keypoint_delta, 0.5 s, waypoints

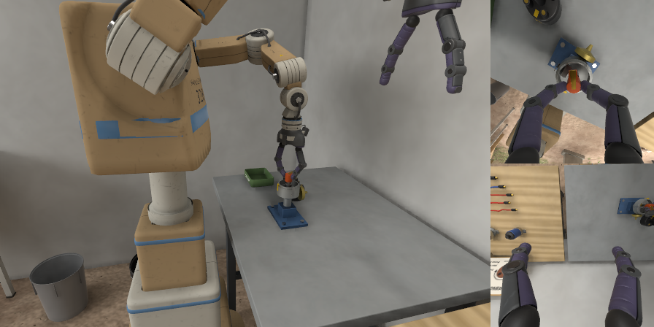R 275 23 466, 0 100 0, -18 0 98, 126, tips 0 -74 146, 0 74 147. L 138 327 807, 0 100 2, 74 1 -68, 17, tips 0 20 146, 0 -14 147. Base. Camera 483, 0 34 94, 100 -1 0

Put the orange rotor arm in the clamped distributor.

R500500500500500500500500500 L499510501491500509514500489t500489496i500517493 B500500500
